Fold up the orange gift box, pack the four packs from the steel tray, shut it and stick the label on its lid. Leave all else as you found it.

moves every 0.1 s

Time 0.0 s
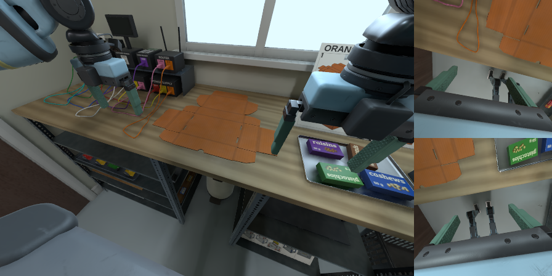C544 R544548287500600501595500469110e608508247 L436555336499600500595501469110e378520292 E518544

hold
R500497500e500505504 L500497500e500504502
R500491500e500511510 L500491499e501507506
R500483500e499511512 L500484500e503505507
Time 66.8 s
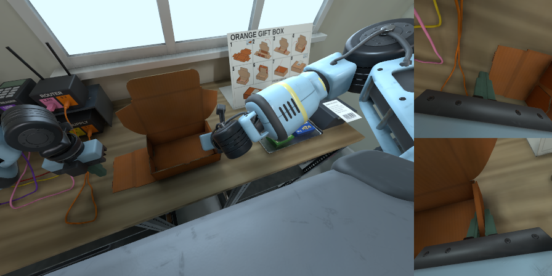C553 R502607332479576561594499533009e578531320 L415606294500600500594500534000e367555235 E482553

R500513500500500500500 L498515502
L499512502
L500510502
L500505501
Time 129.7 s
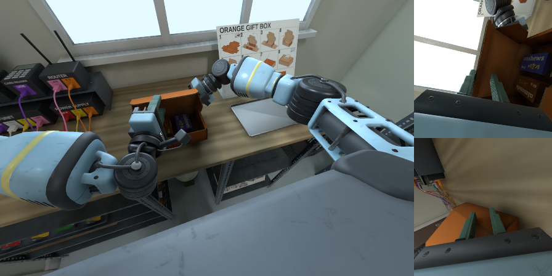C553 R474602366426564479561577520030e566556321 L464564329497502600501600498034e393536268 E482553

R500499498 L515482484471498490500
R500500498 L512482493471497491500
L508480504470496491500
L507480511469495490500
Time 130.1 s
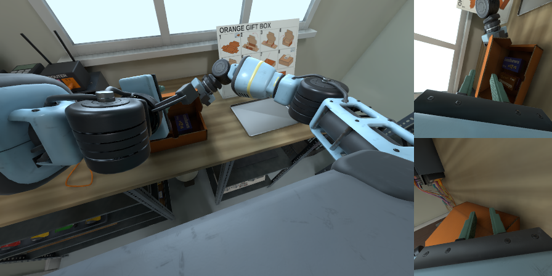C553 R474601365426564479561577520030e566556321 L470556324497544590515589457034e395527268 E482553

L506483515467495489500
L505487518466497489500
L503492520468499490500
L500497521472501491500
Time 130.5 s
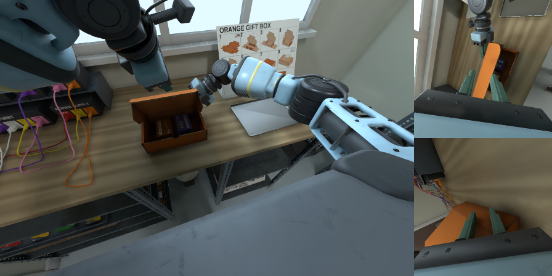C553 R474602365426564479561577520030e566556321 L472548333504584554530550419034e403523272 E482553

L498501522474502492500
L498501516482502494500e521498509
L499501507492501497500
hold
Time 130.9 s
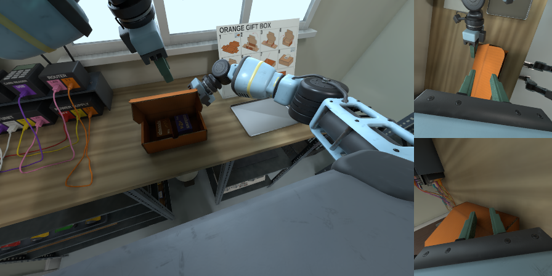C553 R474602365426564479561577520030e566556320 L472548339513595529531523408034e411523275 E482553

hold
L500502502500500500506
L500508507498501500500
L499515511495502499500
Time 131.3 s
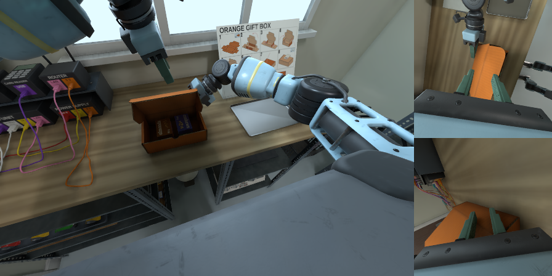C553 R474602365426564479561577520030e566556321 L472550340513595527531522407040e412523276 E482553

L499519513494502498500
L499519512493502498500
L501517504492501498500
L502516496492501498500
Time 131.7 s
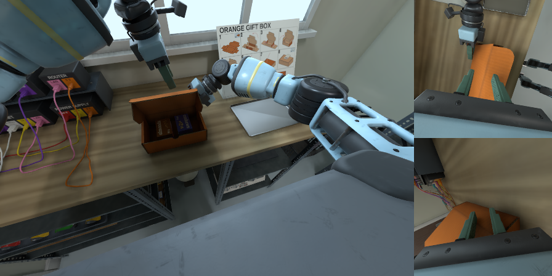C553 R474602365426564479561577520030e566556320 L472558344516597516529511405040e417528278 E482553

L502514493491501497500
L501515493490501497500
L502517492490501497500
L502520491491501498500
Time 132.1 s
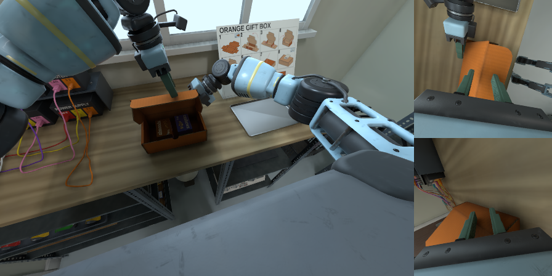C553 R474602365426564479561577520030e566556321 L472564341521598502527496404040e419532280 E482553

L502520491497500499500
L502521491502500501500e486510496
L503525490508499503500
L503526490512498504500
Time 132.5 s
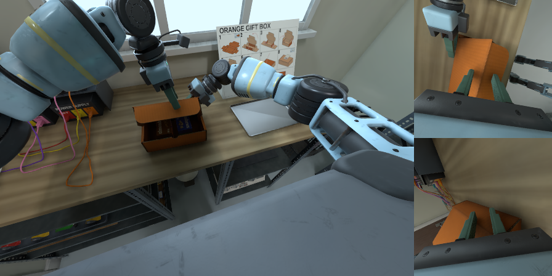C553 R474602365426564479561577520030e566556321 L474572337520598503527498404041e414537279 E482553

L502526493515498504500
L501524496516498504500
L500522499515499505500
L500519501514499504500
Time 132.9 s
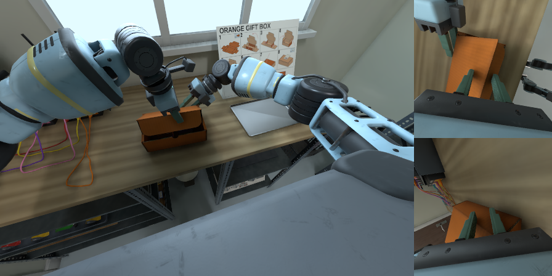C553 R474602366426564479561577520030e566556321 L475582334514596524529519406041e406542276 E482553

L500516501512499503500
L500515499509499502500
L501514497507499502500
L501512496
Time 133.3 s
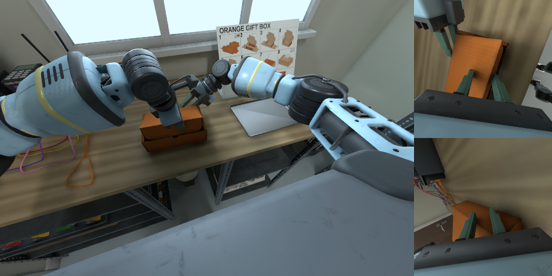C553 R474602366426564479561577520030e566556321 L475587333510593536529532410041e403544274 E482553

L502511496
L501509496501500500500
L501506497
hold
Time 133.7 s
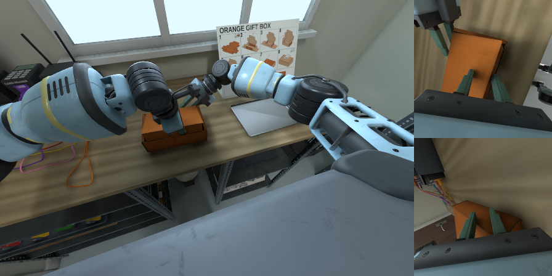C553 R474602365426564479561577520030e566556321 L475590331510592538529534411041e403546274 E482553

hold
hold
R506486507500500500508 L500504501492503498529
R513473513501500499500 L501507502485505496500
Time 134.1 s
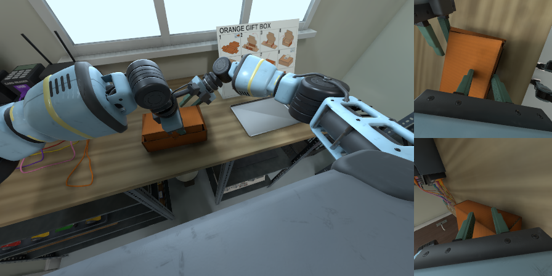C553 R476598367426564479561577520038e566555321 L475591331512594531527527408048e403546274 E482553

R520467512504499495500 L501508501483504495500e508502504
R525471504509498489500 L501507498484503495500
R529472495515497483500e525458500 L500506497484502496500
R532475488519495478500e528452495 L500506497485502496500
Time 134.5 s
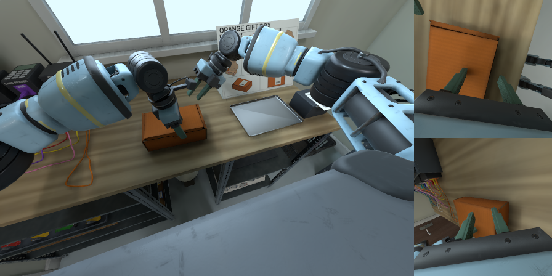C553 R487585367441580489573559534038e574542321 L476594331519598507524502403070e407548276 E482553

R535478484520494477500e525454493 L500507498490501497500
R537481484520492478500 L500509498495500499500
R541481483521489479500 L500508499
R543485481521486481500 L500503499
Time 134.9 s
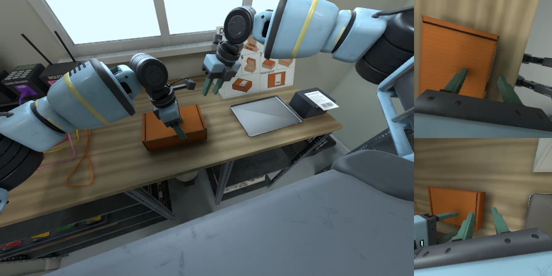C553 R501578361466594508581524554038e586525317 L476596331521598501524496403069e409549277 E482553

R545490481520483483500 L499491499
R547493481519480485500e539488480 L495478500499500499500
R549494480519479486500e541492477 L480476506501500496500
R551496480519479486500e545499473 L464485510504500493500
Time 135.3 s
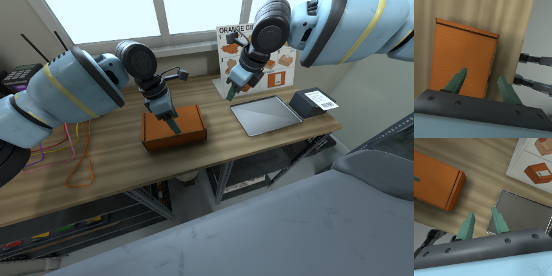C553 R524573351484593533560483578038e602519308 L470588332525597502523496403069e406547276 E482553

R555497484519479487500e550508467 L448492515506499490500
R561499488518479487500e555520460 L444495516506499489500
R565500494518481489500e554528452 L463496511504499493500
R567502500517484490500 L487499504
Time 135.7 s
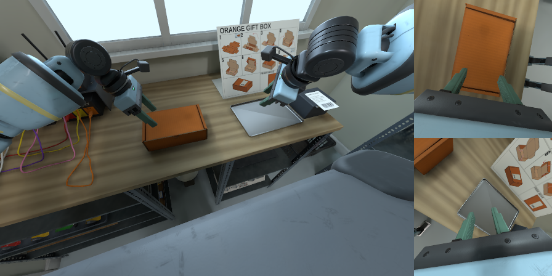C553 R551573347488584553530452582038e626527291 L452586337537593509524500403069e394549267 E482553

R569502504516487492500
R569503506515488493500
R567503504515489493500
R567503501515489493500e518546428
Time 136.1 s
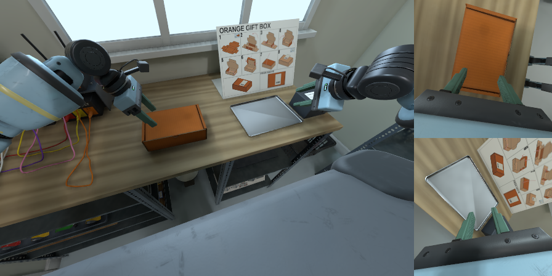C553 R580574348485571568510432573038e642546262 L452586337536593509524500403069e393549267 E482553

R566503499514489493500e508543433
R565503499514489494500e501535438
R563503500514489494500e497525447
R559503501514490494500e495517459
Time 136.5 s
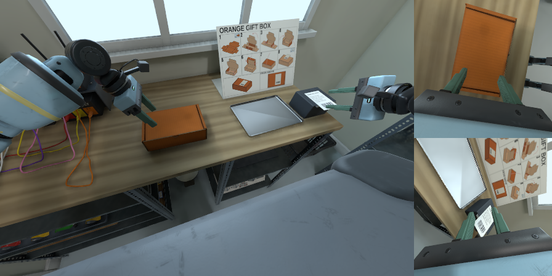C553 R607575348478558579493419558038e643561236 L452586337536593509524500403069e393549267 E482553

R549506502511492495500e495512474
R540510501507495496500e496509484
R532515501e497507491 L500501500
R525518500501499499500e497507495
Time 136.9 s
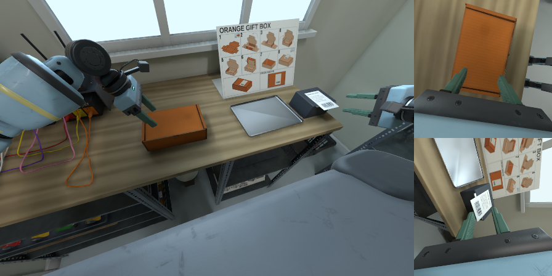C553 R624581348475552582486414550038e641565227 L452586337536593509524500403069e393549267 E482553

R514513500
R505505500
hold
hold
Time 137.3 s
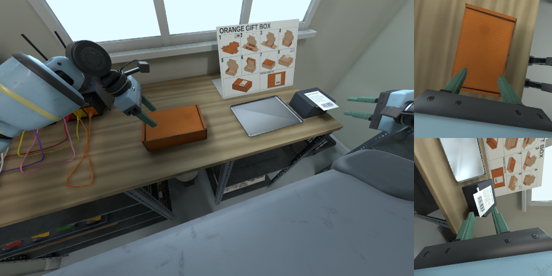C553 R626583348475552582485414549038e641567227 L452586337536593509524500403069e393549267 E482553

hold
hold
L501500500
hold
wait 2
